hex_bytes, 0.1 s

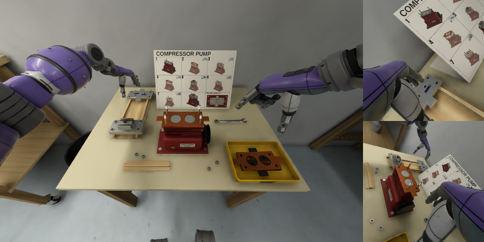R 204 228 225, 0 100 0, -67 0 74, 68, tips 15 -10 124, 15 104 124, 6 43 74, -10 41 66. L -259 352 541, 1 100 1, -45 2 -89, 93, tips 15 7 124, 21 -101 126, 4 -101 126, -12 -101 122. Base. Head 0 48. Camera 477, 0 74 67, 100 0 0

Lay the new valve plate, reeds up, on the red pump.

8008008008008008004A98008008008008008008008008008008008008018007FC800800800098800800800800800800800800800800800800904800800800800
